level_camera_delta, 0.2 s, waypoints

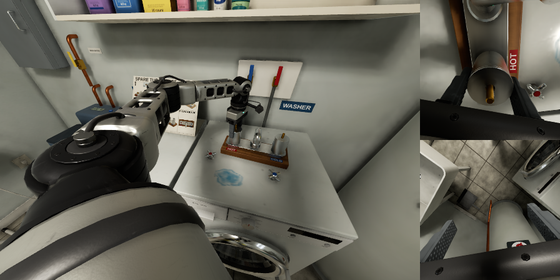R 439 53 -154, 0 100 0, -58 0 82, 110. L 118 372 543, 0 100 0, -60 0 -80, 57. Base. Head 55 38. Camera 473, 0 61 79, 100 0 0

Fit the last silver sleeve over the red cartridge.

R500500500 L500501500500500500515 B500500500
